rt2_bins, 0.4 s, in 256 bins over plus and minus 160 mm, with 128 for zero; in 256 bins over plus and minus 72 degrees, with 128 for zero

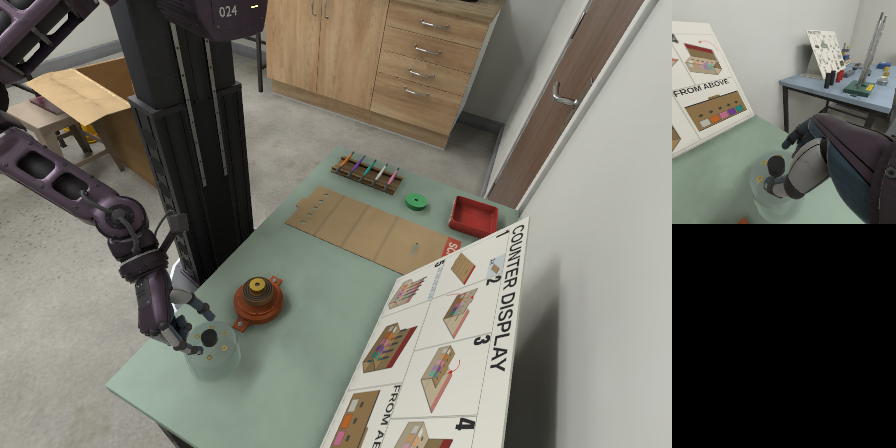R 427 -370 86, 55 39 -74, 59 -81 1, 27, tips 12 12 104, 12 67 105, 6 36 62, -9 34 55, -18 33 50. Base. Camera 712 -485 598, -39 60 -70, 78 62 10

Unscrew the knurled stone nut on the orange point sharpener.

0 122 162 139 112 148 147 165 128 128 128 128 128 128 128 128 128 128 128 128 128 128 128 128 128 128
